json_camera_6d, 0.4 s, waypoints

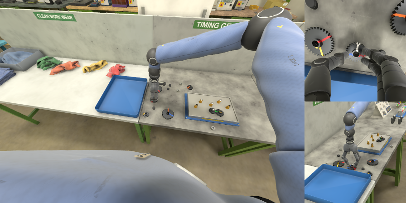R 16 -45 857, 1 58 81, -3 81 -58, 36, tips 0 -30 176, 15 29 178, -15 29 178. Base. Camera 706, 0 -58 -81
{"arm": {"position": [0.016, -0.045, 0.857], "rotation": [0.999, 0.024, -0.025, -0.034, 0.814, -0.579], "gripper": 0.036, "thumb": [0.000, -0.030, 0.176], "index": [0.015, 0.029, 0.178], "middle": [-0.015, 0.029, 0.178]}, "base": [0.000, 0.000, 0.000]}

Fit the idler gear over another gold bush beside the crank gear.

{"arm": {"position": [0.016, -0.039, 0.867], "rotation": [0.999, 0.024, -0.025, -0.034, 0.814, -0.579], "gripper": 0.027, "thumb": [0.000, -0.026, 0.176], "index": [0.015, 0.024, 0.178], "middle": [-0.015, 0.024, 0.178]}, "base": [0.000, 0.000, 0.000]}
